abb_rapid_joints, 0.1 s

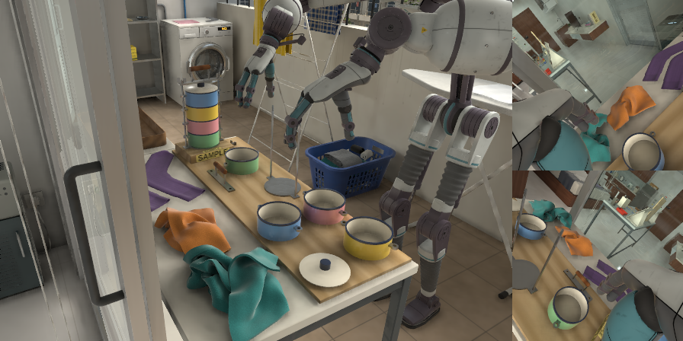R joints 78 61 -81 112 53 -55 39, 668 -238 219, 2 -4 -100, 94 35 1, 119, tips 21 -14 152, 34 130 154, 9 130 155. L joints 83 51 -78 94 61 -59 34, 792 243 277, 1 0 -100, -97 24 -1, 119, tips 22 13 152, 34 -129 154, 9 -129 154. Torso joints 561. Base. Camera 1352 904 621, -46 -77 -45, -86 51 1
T_ROB_R: MoveAbsJ [78.0,60.7,-81.3,112.3,52.8,-55.4,38.7], vmax, fine, tool0;
T_ROB_R: g_MoveTo 119.0;
T_ROB_R: Set_thumb [21.3,-13.7,151.9];
T_ROB_R: Set_index [33.9,129.8,153.6];
T_ROB_R: Set_middle [9.0,130.2,154.5];
T_ROB_L: MoveAbsJ [83.4,50.7,-77.7,93.9,60.6,-58.8,33.6], vmax, fine, tool0;
T_ROB_L: g_MoveTo 119.0;
T_ROB_L: Set_thumb [21.6,12.7,151.9];
T_ROB_L: Set_index [34.0,-129.4,153.7];
T_ROB_L: Set_middle [9.0,-129.3,154.5];
Set_torso [561.4];
Set_base [0.0,0.0,0.0];

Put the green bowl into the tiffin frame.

T_ROB_R: MoveAbsJ [78.2,58.4,-82.8,107.6,57.5,-49.7,26.8], vmax, fine, tool0;
T_ROB_R: Set_thumb [21.2,-13.5,151.9];
T_ROB_R: Set_middle [8.3,130.2,154.5];
T_ROB_L: MoveAbsJ [83.3,57.0,-78.2,99.8,66.0,-56.2,26.9], vmax, fine, tool0;
T_ROB_L: Set_thumb [21.5,13.6,151.9];
T_ROB_L: Set_middle [9.0,-129.1,154.5];
